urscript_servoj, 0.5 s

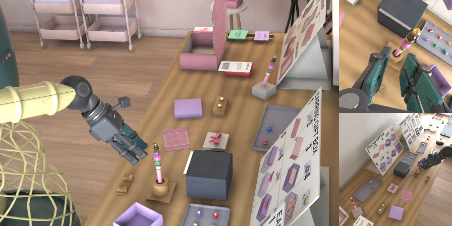R joints 120 68 51 126 61 53 55, 703 -322 143, 56 8 -82, 21 -98 4, 28. Torso joints 604. Camera 1055 -1343 945, -20 82 -54, 98 19 -8
servoj([2.0901, 1.1917, 0.8836, 2.2032, 1.0724, 0.9242, 0.9577])
rq_move(192)
set_torso([0.604])

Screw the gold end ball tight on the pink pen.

servoj([2.1746, 1.1541, 0.9251, 2.0586, 1.5964, 1.0125, 0.3158])
